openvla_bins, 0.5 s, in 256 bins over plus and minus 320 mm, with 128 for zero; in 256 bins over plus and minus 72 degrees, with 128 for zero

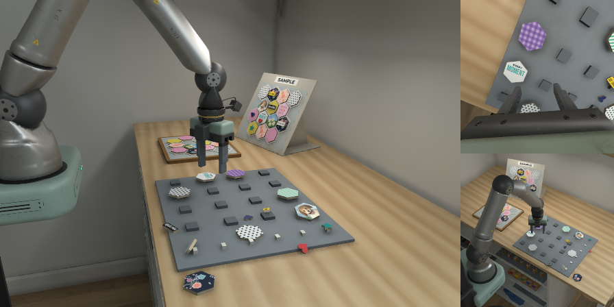R -47 30 963, 0 95 32, 76 21 -61, 62. Camera 1230, 0 -95 -32

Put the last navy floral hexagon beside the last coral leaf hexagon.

127 146 75 128 107 120 144
